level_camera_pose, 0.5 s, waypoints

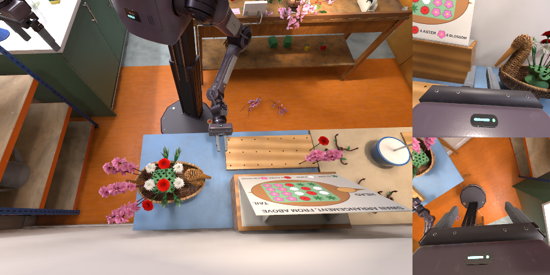R -530 424 504, -1 100 0, -92 -1 39, 110. L 60 833 285, 6 5 -100, -100 -6 -6, 24. Base. Camera 960, -2 92 38, 100 2 0
R368606376499600500408499539110 L515708321506505400400494494024 B500500500

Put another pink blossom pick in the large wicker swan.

L564712319528521406404497471024
